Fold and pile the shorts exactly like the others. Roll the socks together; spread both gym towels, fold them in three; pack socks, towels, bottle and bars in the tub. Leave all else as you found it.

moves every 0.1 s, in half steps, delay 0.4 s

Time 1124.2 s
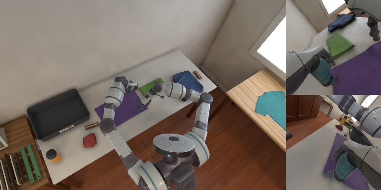C557 R537875459496600497415495447040t522528653i530588655m506589654e668833456 L507875504503600502419503441040t521473653i530412655m506412655e463824381

R500508500 L500508500
R499506502 L500510500
hold
hold
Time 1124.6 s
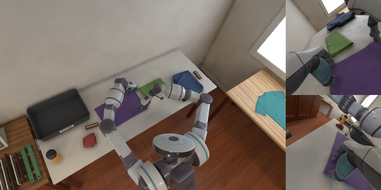C557 R536879458495600497415494447040t522528653i530588655m506589654e669835455 L507879504503600502419503441040t521472653i530412655m506412655e463827381

R500504500t500501500i500498500m500498500 Lt500498500i500502500m500502500
R498504499t500504500i500494500m500495500 L497508500t500495500i500505500m500506500
R496504499 L496508499i500506500
R494504498t500504500i500494500m500495500 L494508498t500495500i500506500m500506500
R494504498t500504500i500494500m500495500e499496502 L494508498t500495500i500506500m500506500
